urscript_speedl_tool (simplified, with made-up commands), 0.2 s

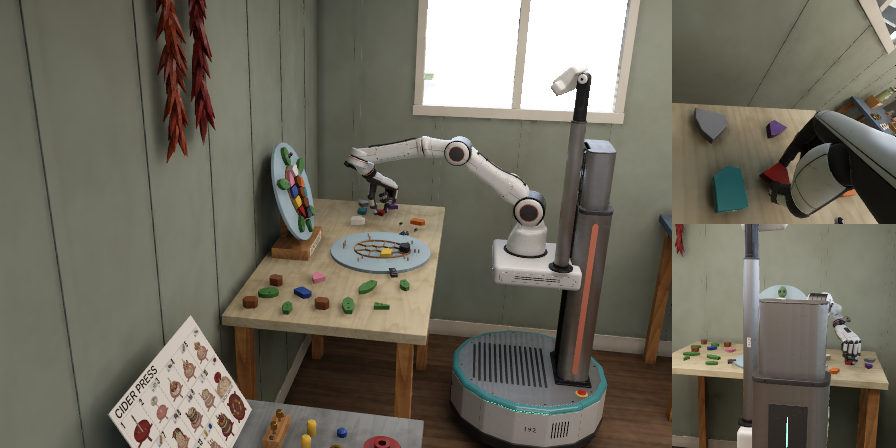R 202 1007 2893, 0 100 0, 84 0 54, 13, tips 21 41 176, 22 90 178, 9 61 100, -14 57 89, -30 56 80. Base. Camera 1032, 0 35 94, 100 -1 0

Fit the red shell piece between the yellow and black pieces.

speedl(in_tool([-0.004, -0.002, -0.095, 0.00, 0.00, 0.00]), a=5)
rq_move(254)
set_thumb([0.000, 0.000, 0.000])
set_index([0.000, 0.000, 0.000])
set_middle([0.000, 0.000, -0.009])
set_ring([0.000, 0.000, -0.009])
set_little([0.001, 0.000, -0.009])
set_base([0.000, 0.000, 0.00])
